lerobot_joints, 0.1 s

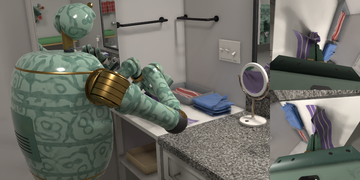R joints 58 10 -52 103 58 -109 9, 566 1 1012, 63 23 -74, -77 14 -62, 2. L joints 47 10 -31 105 52 -130 -18, 589 149 1006, 63 9 -77, 78 -13 62, 2. Torso joints 334. Base. Camera -544 -1085 1508, 62 74 -28, 75 -66 -7
{"right_j1.pos": 58.3, "right_j2.pos": 10.3, "right_j3.pos": -52.1, "right_j4.pos": 102.6, "right_j5.pos": 57.9, "right_j6.pos": -109.5, "right_j7.pos": 8.6, "right_grip.pos": 2, "left_j1.pos": 47.3, "left_j2.pos": 10.2, "left_j3.pos": -31.0, "left_j4.pos": 105.0, "left_j5.pos": 51.9, "left_j6.pos": -130.1, "left_j7.pos": -18.3, "left_grip.pos": 2, "t1.pos": 334.4, "forward.pos": 0.0, "left.pos": 0.0, "turn_left.pos": 0.0}

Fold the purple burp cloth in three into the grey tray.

{"right_j1.pos": 59.5, "right_j2.pos": 11.1, "right_j3.pos": -53.4, "right_j4.pos": 104.6, "right_j5.pos": 51.8, "right_j6.pos": -107.0, "right_j7.pos": 7.3, "right_grip.pos": 0, "left_j1.pos": 48.6, "left_j2.pos": 12.3, "left_j3.pos": -33.7, "left_j4.pos": 107.0, "left_j5.pos": 45.8, "left_j6.pos": -123.2, "left_j7.pos": -18.8, "left_grip.pos": 1, "t1.pos": 334.4, "forward.pos": 0.0, "left.pos": 0.0, "turn_left.pos": 0.0}
